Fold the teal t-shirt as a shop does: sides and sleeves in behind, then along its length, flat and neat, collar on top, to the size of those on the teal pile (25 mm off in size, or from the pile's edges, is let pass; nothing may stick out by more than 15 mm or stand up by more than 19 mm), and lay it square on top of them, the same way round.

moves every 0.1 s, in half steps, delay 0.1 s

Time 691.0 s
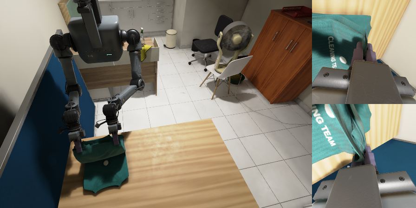C548 R387714347514579440517438423009e345696460 L439715359514579440518438423010e464692473

hold
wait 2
R501502496 L501502496
R502506491502500502500 L502506491502500500500
R502512487504500501500 L503510485504500501500
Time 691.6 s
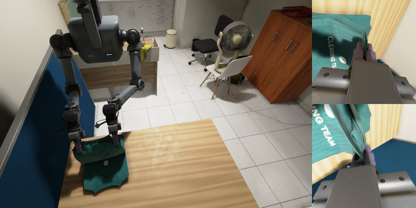C548 R387715346514579440517438423009e345696460 L439715359514579440518438423010e464692472

R502514481504500501500 L504516481504500501500
R504518479506498501500 L504518481506500501500
R506520478506498501500 L504518479506500501500
R505520476504500501500 L505518476504498501500
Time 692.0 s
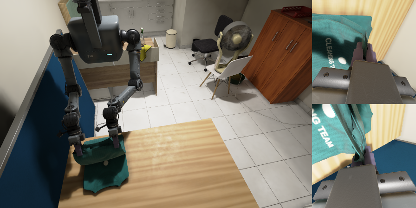C548 R387718343513581443518442421009e347694456 L439718355513581443518442421010e461690470

R503518477504500501500 L504520479504500501500
R504520479504500501500 L504520481504500501500
R506520478502500502500 L504520481504500501500
R506520478504500501500 L506520480504498501500
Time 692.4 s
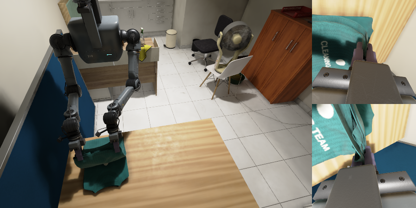C548 R388723338513583446519445419009e350690451 L440722350513583446519445419010e457687466

R504516481504498501500 L506516480
R503512485 L503512485502500502500
R503510493 L503508493
R502504498
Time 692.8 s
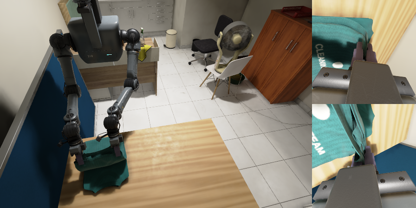C548 R389726333513585448520447418009e351686447 L442726346512585448520447418010e455683462

L500502500
hold
hold
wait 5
Re504506497 Le504506499
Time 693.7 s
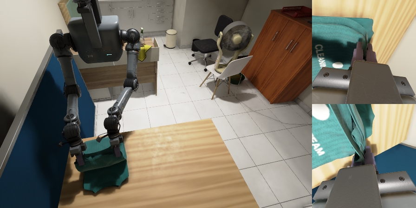C548 R389727333513585448520447418009e351686447 L442727346512585448520447418010e455683462

R500498500e504512497 L500498500e504514499
Re502516498 L502498500e504518497
Re501518496 Le504518497
Re501520496 Le504522497
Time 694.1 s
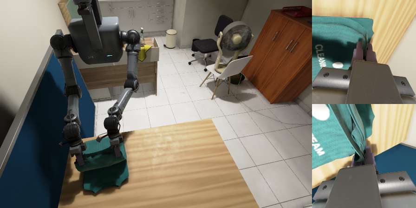C548 R390727333513585448520447418009e352688446 L442727346512585448520447418010e455686462

Re501524494 L500498500e501526496
Re503528493 Le503528495
Re503530493 Le503530493
Re502530491 Le504530491
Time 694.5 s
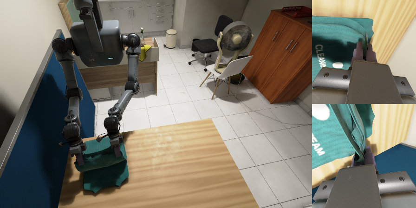C548 R389727333513585448520447418009e352694446 L442727346512585448520447418010e456691461

Re502530491 Le505532493
Re502530491 Le503532493
Re504530491 Le502530491
Re504530491 Le502530491
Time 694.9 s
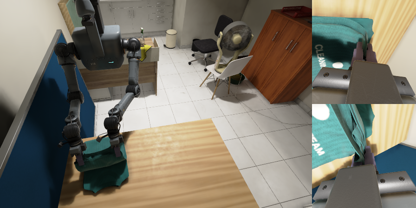C548 R389727333513585448520447418009e352701444 L442727346512585448520447418010e457698460

Re504530489 Le502530489
Re504528489 Le502530489
Re504526489 Le502528489
Re504526489 Le502526489
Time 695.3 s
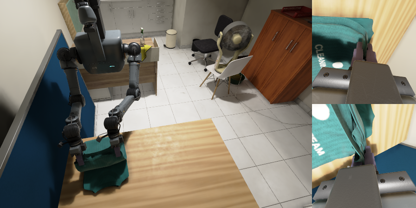C548 R389727333513585448520447418009e353708443 L442727346512585448520447418010e457705458

Re504526489 Le502526489
Re504524489 Le502526489
Re506524489 Le502526489
Re506524489 Le502526489
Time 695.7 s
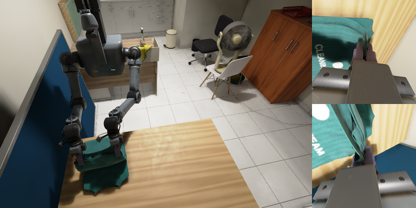C548 R389727333513585448520447418009e354714440 L442727346512585448520447418010e458711456

Re503524487 Le500526488
Re503522487 Le500522490
R498502498e504516491 Le500516492
Re503510493 L500502500e499510494
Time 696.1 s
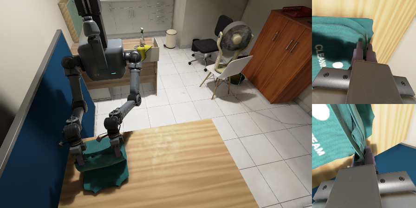C548 R389727333513585448520447418009e354720438 L442727346512585448520447418010e458717453

Le499508496
hold
hold
hold
